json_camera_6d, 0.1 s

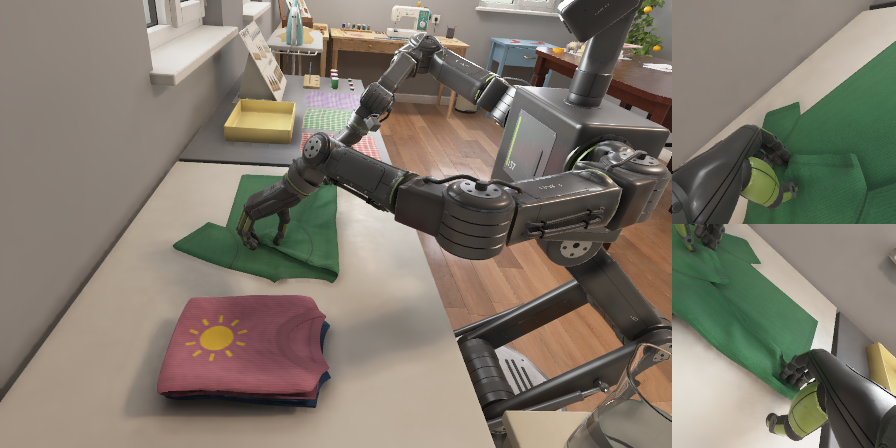R 7 -119 1106, 7 85 52, -100 8 0, 52, tips 15 13 124, 21 80 126, 4 80 125, -13 81 122, -28 83 109. L -141 29 846, -9 85 52, 100 6 8, 28, tips 15 -26 125, 21 -69 125, 4 -68 125, -12 -68 122, -28 -71 109. Base. Camera 495, 7 -85 -52
{"right": {"position": [0.007, -0.119, 1.106], "rotation": [0.038, 0.522, -0.852, -0.997, 0.077, 0.003], "gripper": 0.052, "thumb": [0.015, 0.013, 0.124], "index": [0.021, 0.080, 0.126], "middle": [0.004, 0.080, 0.125], "ring": [-0.013, 0.081, 0.122], "little": [-0.028, 0.083, 0.109]}, "left": {"position": [-0.141, 0.029, 0.846], "rotation": [-0.032, -0.523, 0.851, 0.995, 0.062, 0.076], "gripper": 0.028, "thumb": [0.015, -0.026, 0.125], "index": [0.021, -0.069, 0.125], "middle": [0.004, -0.068, 0.125], "ring": [-0.012, -0.068, 0.122], "little": [-0.028, -0.071, 0.109]}, "base": [0.000, 0.000, 0.000]}

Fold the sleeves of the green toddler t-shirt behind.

{"right": {"position": [0.007, -0.118, 1.106], "rotation": [0.038, 0.523, -0.852, -0.997, 0.079, 0.004], "gripper": 0.052, "thumb": [0.015, 0.014, 0.124], "index": [0.021, 0.081, 0.126], "middle": [0.004, 0.080, 0.125], "ring": [-0.013, 0.081, 0.122], "little": [-0.028, 0.083, 0.109]}, "left": {"position": [-0.139, 0.030, 0.846], "rotation": [-0.033, -0.523, 0.852, 0.995, 0.062, 0.076], "gripper": 0.019, "thumb": [0.015, -0.031, 0.125], "index": [0.021, -0.065, 0.125], "middle": [0.004, -0.063, 0.125], "ring": [-0.012, -0.064, 0.121], "little": [-0.027, -0.066, 0.109]}, "base": [0.000, 0.000, 0.000]}
